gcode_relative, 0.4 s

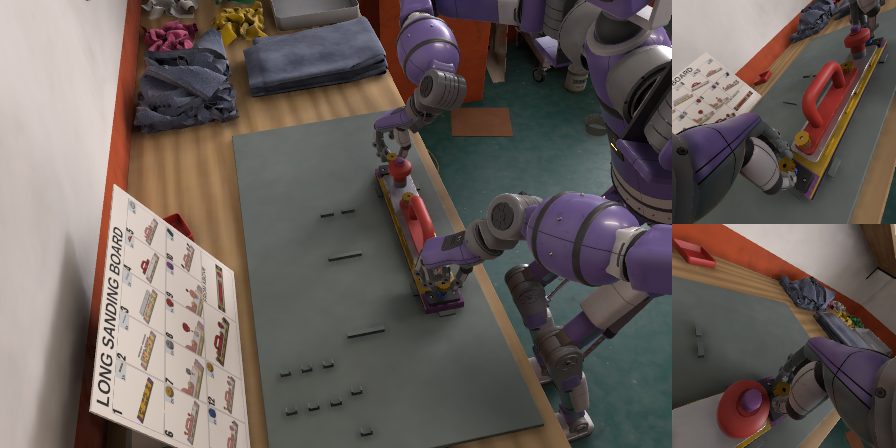R 427 -185 65, 0 1 -100, 64 -77 0, 17, tips 15 30 124, 24 62 125, 5 62 126, -10 41 57. L 430 180 66, 0 1 -100, -86 50 1, 17, tips 16 -31 124, 24 -62 125, 6 -62 126, -10 -42 57. Base. Camera 695 856 915, -9 -71 -70, -98 19 -7

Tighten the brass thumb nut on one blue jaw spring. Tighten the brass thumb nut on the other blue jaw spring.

T1 G91 G1 X0.4 Y-0.1 Z0.2 A-0.1 B0.0 C-24.6 S2.1
T1 M100 (ring) 0.0 1.2 -1.1
T2 G91 G1 X0.6 Y0.8 Z0.7 A-0.1 B-0.3 C-24.4 S1.6
T2 M100 (ring) 0.0 -1.2 -1.1
